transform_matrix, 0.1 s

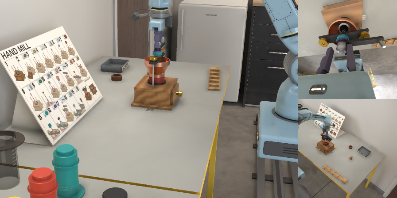R 559 -14 981, 0 0 -100, 6 -100 0, 36. Base. Camera 230 1432 1312, 23 -91 -35, -97 -25 2
matrix: 0.998 0.057 -0.002 0.559 0.057 -0.998 0.002 -0.014 -0.002 -0.002 -1.000 0.981; gripper: 0.036
base: 0.000 0.000 0.000

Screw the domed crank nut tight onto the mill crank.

matrix: 0.986 0.169 -0.003 0.561 0.169 -0.986 0.002 -0.016 -0.002 -0.002 -1.000 0.981
